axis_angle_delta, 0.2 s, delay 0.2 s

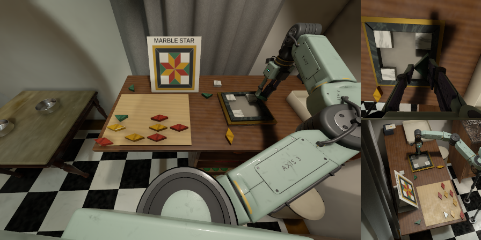R 751 -357 911, 0 0 -100, 18 -98 0, 33. Base. Camera 231 8 1303, 61 6 -79, 10 -100 0

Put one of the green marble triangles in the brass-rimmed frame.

position: -0.1 -1.1 -3.8; rotation: -0.05 0.06 -1.00 2.0; gripper: 0.0
